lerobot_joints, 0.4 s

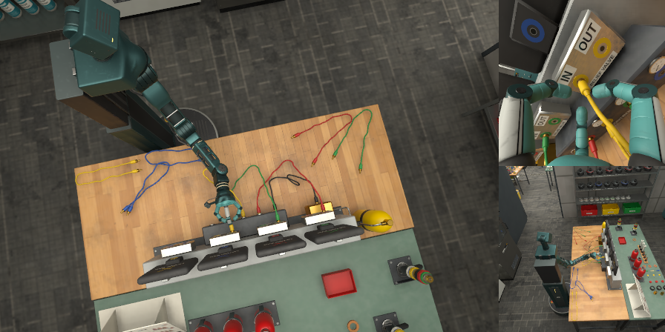R joints 63 23 71 54 31 119, 276 -623 168, 0 -95 -32, -1 32 -95, 36, tips 0 -26 137, 23 13 137, -23 13 137. Torso joints 639. Base. Camera 376 -567 1482, 3 14 -99, 98 -21 0
{"j1.pos": 62.9, "j2.pos": 22.9, "j3.pos": 71.2, "j4.pos": 54.4, "j5.pos": 31.2, "j6.pos": 119.1, "grip.pos": 24, "thumb_x.pos": 0.0, "thumb_y.pos": -25.7, "thumb_z.pos": 136.6, "index_x.pos": 22.9, "index_y.pos": 13.2, "index_z.pos": 136.7, "middle_x.pos": -22.8, "middle_y.pos": 13.1, "middle_z.pos": 136.9, "t1.pos": 639.4, "forward.pos": 0.0, "left.pos": 0.0, "turn_left.pos": 0.0}

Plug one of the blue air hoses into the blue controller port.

{"j1.pos": 63.1, "j2.pos": 9.3, "j3.pos": 97.1, "j4.pos": 72.2, "j5.pos": 15.4, "j6.pos": 99.3, "grip.pos": 24, "thumb_x.pos": 0.0, "thumb_y.pos": -25.7, "thumb_z.pos": 136.6, "index_x.pos": 22.6, "index_y.pos": 13.3, "index_z.pos": 136.7, "middle_x.pos": -22.5, "middle_y.pos": 13.3, "middle_z.pos": 136.9, "t1.pos": 639.4, "forward.pos": 0.0, "left.pos": 0.0, "turn_left.pos": 0.0}
